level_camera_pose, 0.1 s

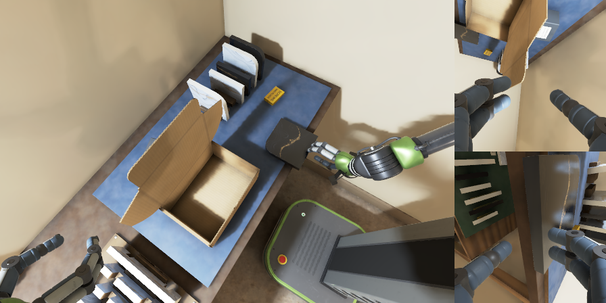R 283 768 332, -58 57 59, -48 -82 32, 40, tips 0 -30 146, 12 28 147, -12 28 147. L -250 375 12, 12 63 77, -99 -1 16, 43, tips 0 31 145, 12 -30 147, -12 -30 147. Base. Camera 795, -4 91 41, 100 4 0
R571692333442557559452418532040t500500500i500500500m500500500 L437594253512563577401499516043t500500500i500500500m500500500 B500500500

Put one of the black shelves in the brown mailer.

R570692334442557559452418532041 L437594253512563577401499516044
